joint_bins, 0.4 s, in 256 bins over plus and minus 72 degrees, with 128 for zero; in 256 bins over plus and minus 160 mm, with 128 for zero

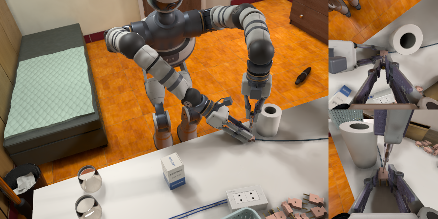R joints 149 -6 36 83 146 -13 -16, 589 140 26, 51 68 -52, 84 -54 11, 25. L joints 152 6 45 39 138 89 172, 597 151 124, 0 0 -100, 49 87 0, 10. Torso joints 242. Camera 1192 -226 766, -74 11 -66, 24 97 -11

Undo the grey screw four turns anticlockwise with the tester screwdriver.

128 128 128 128 128 128 128 0 129 127 125 128 131 128 128 0 129
